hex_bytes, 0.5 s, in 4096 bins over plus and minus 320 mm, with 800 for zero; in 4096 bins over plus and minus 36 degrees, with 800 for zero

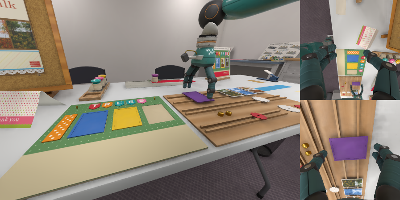R 188 123 383, 0 100 -1, -25 0 97, 115, tips 0 -67 145, 12 66 147, -12 66 147. L -361 -116 131, 0 100 0, -25 -1 97, 67, tips 0 43 146, 12 -41 146, -12 -41 146. Base. Head -14 24. Camera 928, 0 41 91, 100 0 0

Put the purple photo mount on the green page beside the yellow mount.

7FF7FA82680080080016780080080080080080080080080080080080080080080076F800800800800800800800800800800800800800800
